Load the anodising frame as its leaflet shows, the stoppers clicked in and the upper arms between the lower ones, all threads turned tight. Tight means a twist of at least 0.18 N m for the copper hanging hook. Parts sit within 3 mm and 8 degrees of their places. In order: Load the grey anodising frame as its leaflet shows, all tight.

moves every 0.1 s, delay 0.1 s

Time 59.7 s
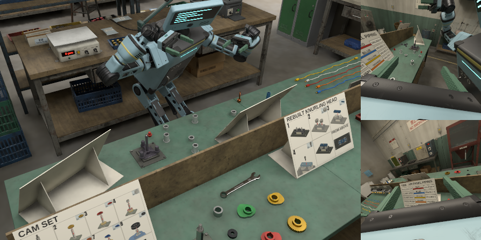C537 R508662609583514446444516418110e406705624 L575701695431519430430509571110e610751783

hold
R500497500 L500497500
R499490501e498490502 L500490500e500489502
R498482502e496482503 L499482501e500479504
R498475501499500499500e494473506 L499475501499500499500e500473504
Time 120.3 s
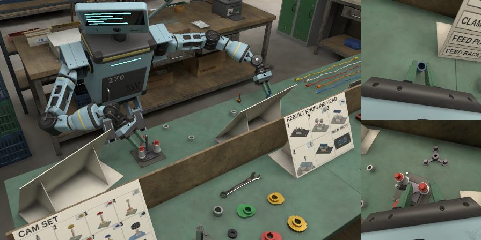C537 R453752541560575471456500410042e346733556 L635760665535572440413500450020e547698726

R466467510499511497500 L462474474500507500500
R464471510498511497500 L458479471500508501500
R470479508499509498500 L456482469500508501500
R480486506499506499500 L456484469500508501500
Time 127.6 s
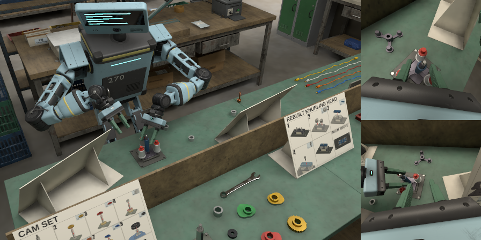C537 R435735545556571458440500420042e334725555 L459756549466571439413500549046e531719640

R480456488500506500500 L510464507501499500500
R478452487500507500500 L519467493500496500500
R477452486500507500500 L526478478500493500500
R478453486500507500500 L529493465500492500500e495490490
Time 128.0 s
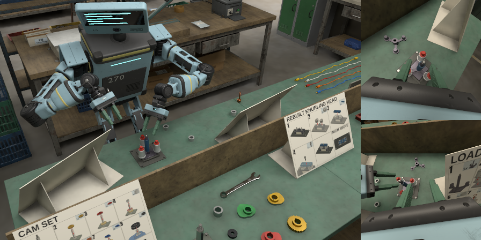C537 R426716540552571452433500426042e331714553 L465742549468572438411500545046e533712640

R481458488500506500500 L527506458500492500500e489497486
R486468491500505500500 L525515455499491500500e483503483
R491481494500503500500 L521522458499491500500
R496491497 L517529460499491500500
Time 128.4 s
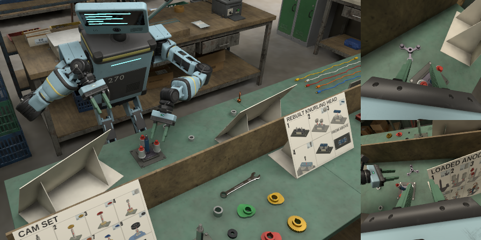C537 R419700536548571448427500432042e331706551 L476745531476571434406500534046e527712633

L511536464500491500500
R500500500 L504541471500491499500
L498541479499492499500
L494534486499494500500
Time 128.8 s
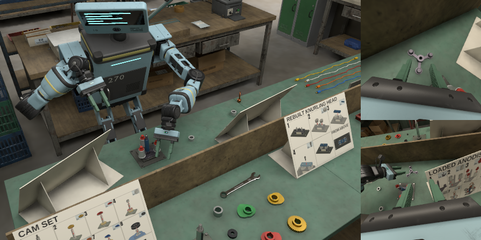C537 R418699535548571448426500432042e331706551 L479760517485572432402500522046e515719626

L494524491499496500500
L496512495
L498505498
L499501499
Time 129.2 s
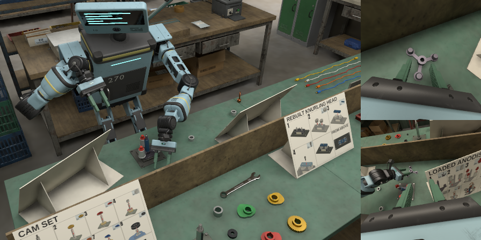C537 R418699535548571448426500432042e331706551 L477768514488571431401500517046e511722624

L500501500
hold
hold
L498503495
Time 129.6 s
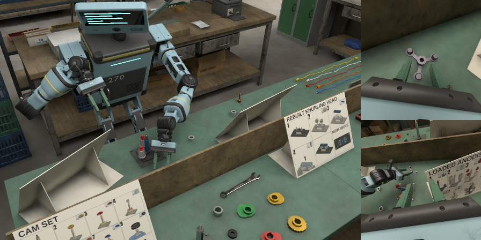C537 R418699535548571448427500432042e331706551 L477769514488571431401500517046e510722624

L496507490
L495511488
L497512488
L498511490
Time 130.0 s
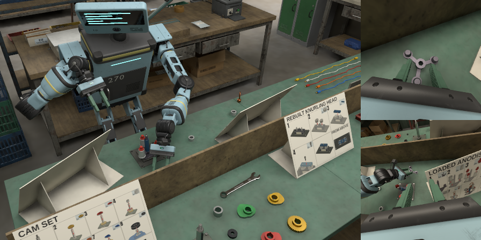C537 R418699535548571448426500432042e331706551 L476773509488571431401500517046e503723621

L499509493
L499506496
hold
hold
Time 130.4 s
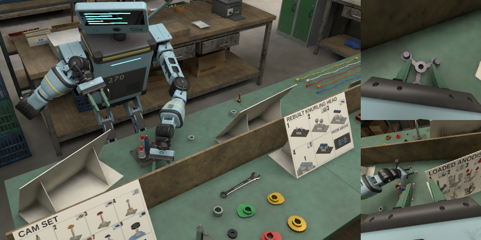C537 R418699535548571448426500432042e331706551 L475775507488571431401500517046e499723619

hold
L501500500500500499460
L500500500500500499460
L500500500500500500460
L500500500500500500472
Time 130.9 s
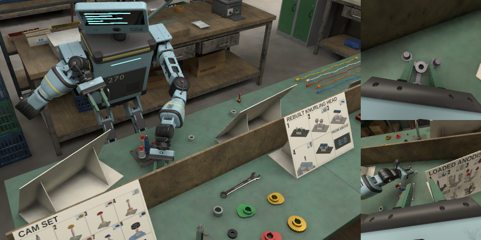C537 R418699535548571448427500432042e331706551 L476775507489571431401501517028e499723619

L500499500
L500491500
L499481501500501501500
L496467507500504501500
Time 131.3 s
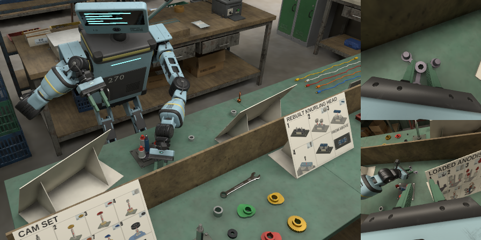C537 R418699535548571448427500432042e331706551 L475773507488571431401501517027e501722619

L493457515500506500500
L489453524500508500500
L486455531500508500500
L485458535500508500500e532482515
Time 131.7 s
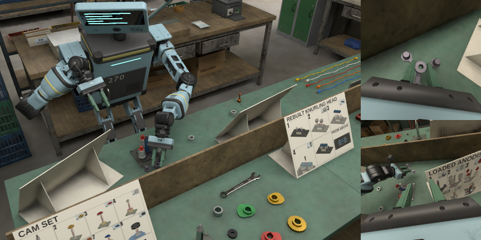C537 R418699535548571448427500432042e331706551 L472756515482571432403500526027e514715624

L483460538500509500500
L482464541500509500500
L481467543500508500500
L480475545501508501500
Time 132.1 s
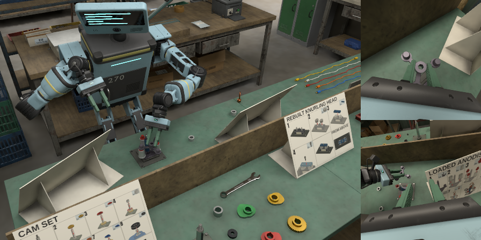C537 R418699535548571448427500432042e331706551 L465740532474571434407501537027e525709631

L480484545501508501500
L486502533500507500500
L492515518500505500500
L496515507
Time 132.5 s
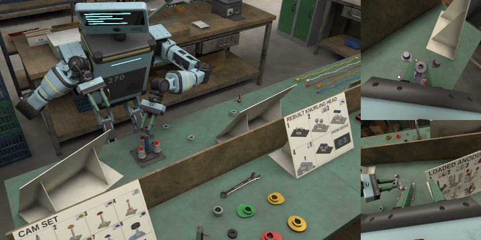C537 R418699536548571448427500432042e331706551 L458736548468571438412501547027e531710636

L499507502
hold
hold
hold
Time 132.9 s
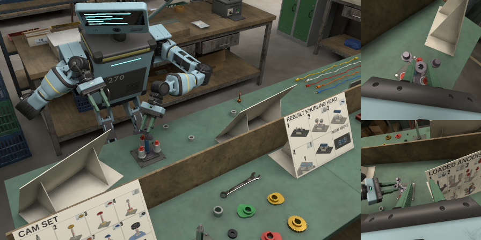C537 R418699535548571448426500432042e331706551 L458739549467571438412500548027e531712637

hold
L501503500
L502507500
L501509501
L500509501
